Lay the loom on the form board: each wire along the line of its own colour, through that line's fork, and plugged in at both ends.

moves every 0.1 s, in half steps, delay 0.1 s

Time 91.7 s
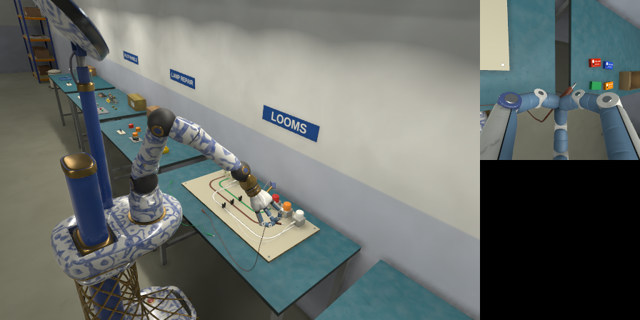C528 R549690479560579488521469407000t500491633i505503630m492506633e445593481

R511564593500464497500
R512564595501462499500
R511566593501462499500
R509564592501462499500
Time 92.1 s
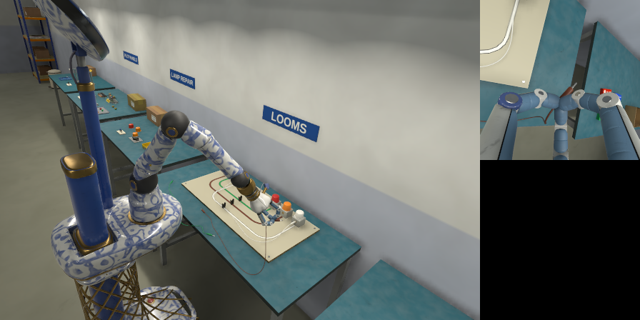C528 R551704499562578504545469416000t500491633i505503631m492506633e456598483

R512560592501464496500
R513560596501462496500
R515558592501462496500
R513560591501462496500
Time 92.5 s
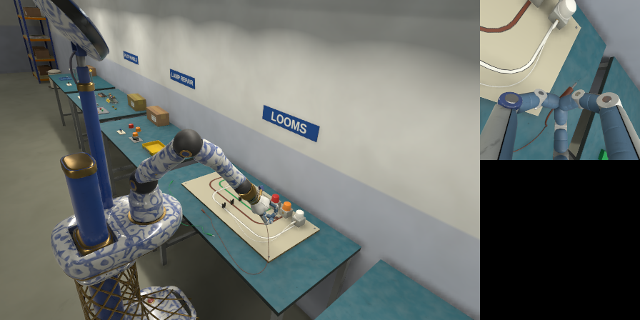C528 R553715517561577519562468429000t500491633i505503631m492506633e465608475

R513562593503464497500
R515562592501464499500
R515564592500462497500
R516564593501464496500
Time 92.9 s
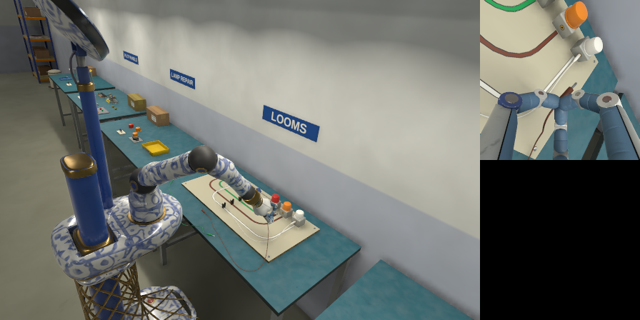C528 R556728537555576535578468447000t500491633i505503631m492506633e477622475

R521564592501476499500
R525562588
R525556579
R528548562e532558544
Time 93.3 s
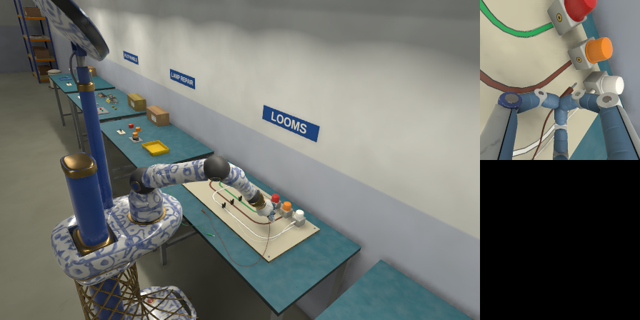C528 R561743558549576543585468459000t500491633i505503631m492506633e491639488

R527532541e522544534
R524522524e514530526
R514510511t500508494i493496495m510493491e507514516
Rt500507495i495497496m509494493e501504504
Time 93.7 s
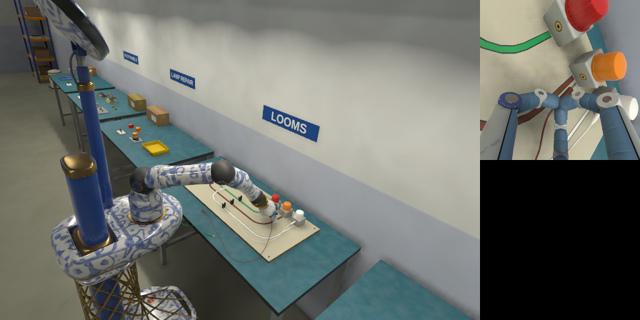C528 R565749564550576542585467459000t500491633i505503631m492506633e494646494

hold
hold
hold
hold
